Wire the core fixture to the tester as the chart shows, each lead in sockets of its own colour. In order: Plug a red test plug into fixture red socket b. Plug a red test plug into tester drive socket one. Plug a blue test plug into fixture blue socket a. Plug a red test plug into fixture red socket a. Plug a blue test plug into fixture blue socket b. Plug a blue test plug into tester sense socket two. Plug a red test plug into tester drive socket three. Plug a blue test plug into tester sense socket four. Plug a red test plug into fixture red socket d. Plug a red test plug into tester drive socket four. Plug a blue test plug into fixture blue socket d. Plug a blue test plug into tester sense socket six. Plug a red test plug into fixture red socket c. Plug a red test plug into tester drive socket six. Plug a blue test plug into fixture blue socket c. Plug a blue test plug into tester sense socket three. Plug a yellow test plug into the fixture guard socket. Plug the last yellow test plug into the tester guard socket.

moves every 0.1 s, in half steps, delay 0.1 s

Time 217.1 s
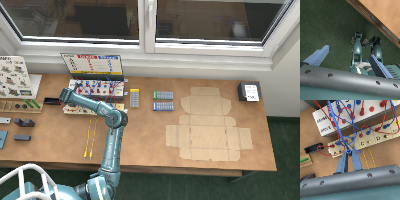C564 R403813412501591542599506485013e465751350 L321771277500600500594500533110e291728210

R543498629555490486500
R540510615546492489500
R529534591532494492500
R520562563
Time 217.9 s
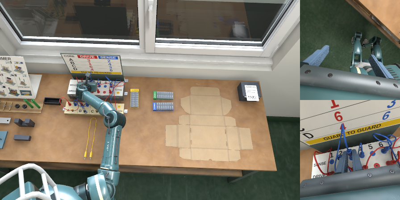C564 R414827445505567574600499494013e460765354 L321771277500600500594500533110e291728210

R500510500
hold
hold
hold
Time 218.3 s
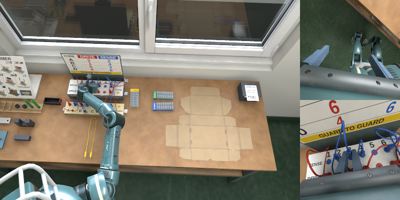C564 R414829446505567574600500493013e460766354 L321771277500600500594500533110e291728210

hold
R499502499
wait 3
R497508500
R494518500
R494526500
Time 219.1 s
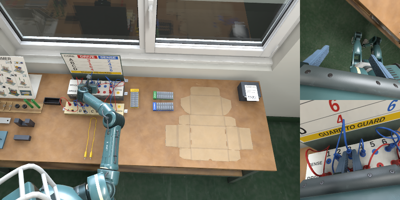C564 R413831445505567574600500494013e459767355 L321771277500600500594500533110e291728210

R499528501
R501534499497500500500
R504546496493498499500
R503556494490498499500
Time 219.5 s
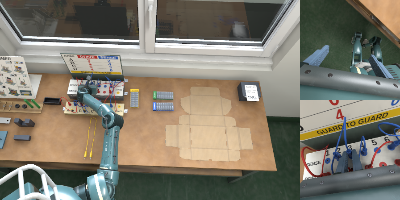C564 R413835446505568574600500494013e457770355 L321771277500600500594500533110e291728210

R504550493
R504552493
R503542494
R501528496493500499500
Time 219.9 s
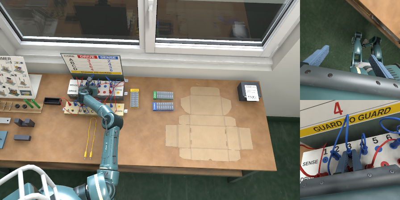C564 R413836446505567574600500494013e457771355 L321771277500600501594500533110e291728210

R500514497496500499500
R500506497497500500500
R500502500
hold
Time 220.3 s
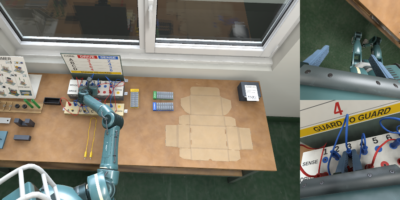C564 R413836446505567574600500494013e458770355 L321771277500600500594500533110e291728210

hold
hold
R499500499500500500510
hold
R500500500
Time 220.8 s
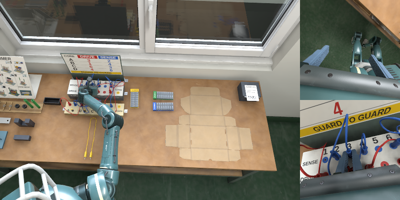C564 R413837446505567574600500494016e457770355 L321771277500600500594500533110e291728210

hold
R500496497
R499480480
R499462458
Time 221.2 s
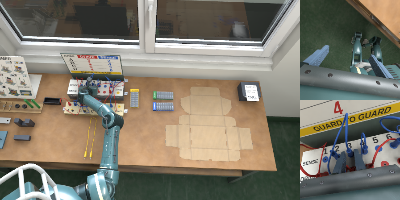C564 R413836445505567574600500494023e458770355 L321771277500600500594500533110e291728210

R498442435494500500500
R496432419487500502500
R496430408470502502500
R499440397453502503500
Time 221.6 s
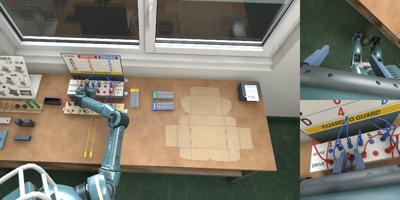C564 R412826433504570571600500494023e466760353 L321771277500600500594500533110e291728210

R500458387444500504500
R504478374441500504500
R509500368441502504500
R510514367441502504500
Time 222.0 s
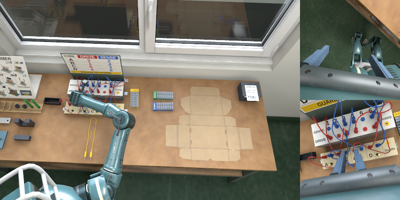C564 R412816410502591542600501493023e474752349 L321771277500600500594500533110e291728210

R511530372441502504500
R512540374439502506500e524522498
R511548378439502506500e523530499
R511554378441502504500e521538501
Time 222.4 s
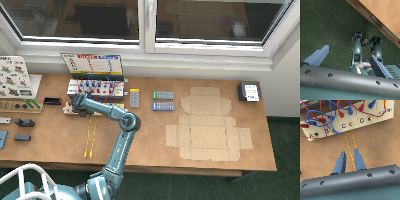C564 R415822380499600497600501491023e482756347 L321771277500600500594500533110e291728210

R508560381441500504500e516546504
R507562388442500506500e513550504
R504564402445502506500e506554505
R503564415449502504500e495556509
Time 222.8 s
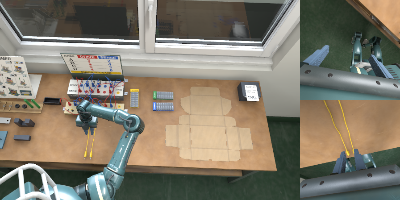C564 R416835355495590457599501490023e484766348 L321771277500600500594500533110e291728210

R500556439459502503500
R497544459470500502500
R499526480483500503500
R500510494
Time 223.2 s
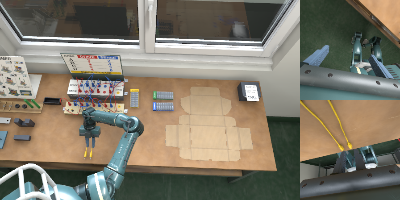C564 R416845344493576436599500489023e482774349 L321771277500600500594500533110e291728210

hold
hold
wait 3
R499498501
hold
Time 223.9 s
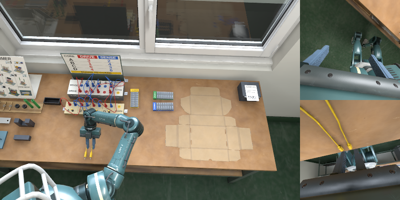C564 R416846344492575434599501489023e482775350 L321771277500600500594500533110e291728210

hold
hold
R499512480499496499500
R498524465499492499500
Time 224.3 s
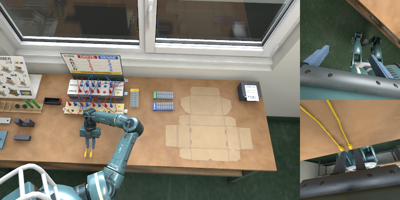C564 R416846344492575434599501489023e482775350 L321771277500600500594500533110e291728210

R498530462499492499500
R496530472
R498532479500498500500
R500530486
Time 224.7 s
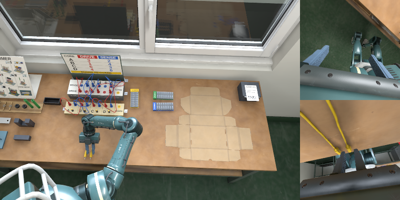C564 R416853336496574433600500494023e481779350 L321771277500600500594500533110e291728210

R500520492
R500508497
hold
hold
R500504500500500500477
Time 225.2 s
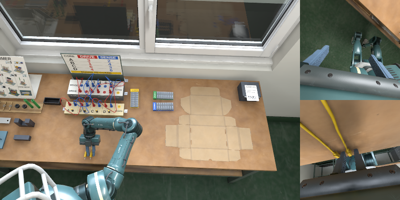C564 R416855335496574433600500494023e480780350 L321771277500600500594500533110e291728210

hold
hold
hold
hold
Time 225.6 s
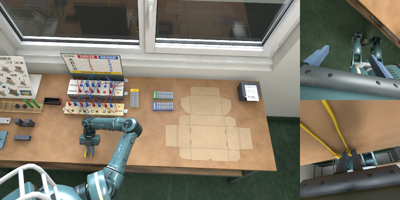C564 R416855335496574433600500494013e480780350 L321771277500600500594500533110e291728210

hold
R500494503507500498500
R502476510520500499500
R504452525534500499500e522444491
R511434541544500497500e531428485
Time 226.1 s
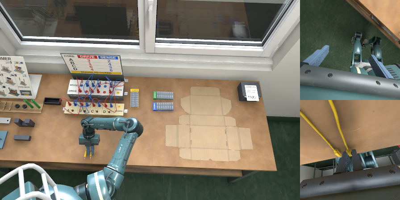C564 R416852337497580440600500494013e482777350 L321771278500600500594500533110e291728210

R520430557554500496500
R532438574556500496500
R545454586558500497500
R554470595559500496500
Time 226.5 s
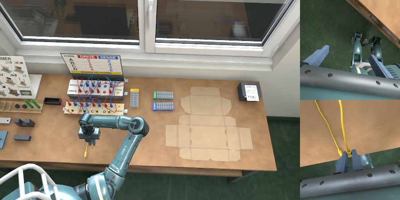C564 R422838352499598480600500494013e492762344 L321771277500600500594500533110e291728210

R556480597559500496500
R558486599559500496500e542494468
R558488599561500497500e543502466
R558484599561500497500e544508465
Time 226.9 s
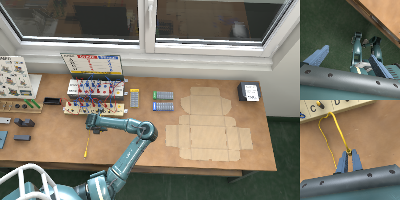C564 R433834370501598518600500494013e499760338 L321771277500600500594500533110e291728210

R558482599561498497500e544526465
R558482599561498494500e542538468
R558482596558500494500e536536471
R553484589552500497500e525526477
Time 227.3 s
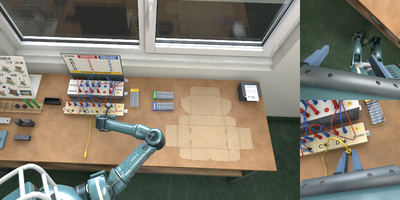C564 R447830393504579561600499494013e510767330 L321771277500600500594500533110e291728210

R548500581537500499500
R539526572518500498500
R529548563
R514556546500500500500e482522522
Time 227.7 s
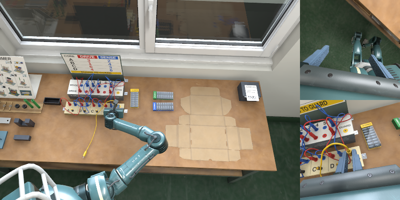C564 R455834409505567574600499494013e510770330 L321771277500600500594500533110e291728210

R504546528
R500524511
hold
R500500500
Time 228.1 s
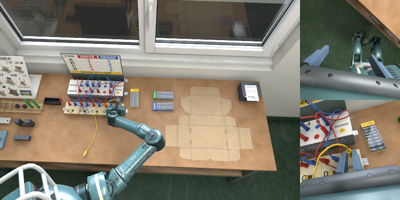C564 R456840412505567574600499494013e508772332 L321771277500600500594500533110e291728210

hold
R499506501
R497514500
R496522502
R497528500
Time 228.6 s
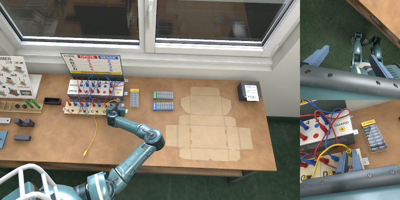C564 R455842413505567574600499494013e508773333 L321771277500600500594500533110e291728210

R501532499
R503534497494500500500
R507540496492500500500
R508546494490500499500
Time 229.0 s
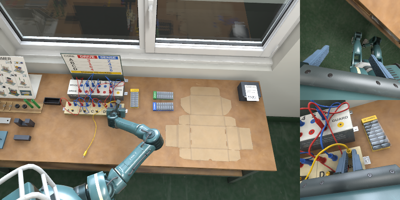C564 R455847413505568574600499494013e507775334 L321771277500600500594500533110e291728210

R508546494490502499500
hold
R505534494490500499500
R503520497494500500500
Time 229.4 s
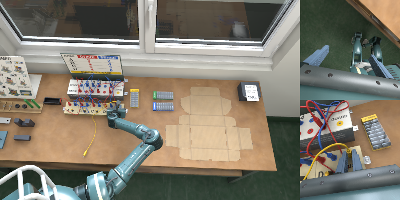C564 R455848413505567574600500494013e506775334 L321771277500600500594500533110e291728210

R501508499497500500500
R500502500
R500500500499500499500
hold
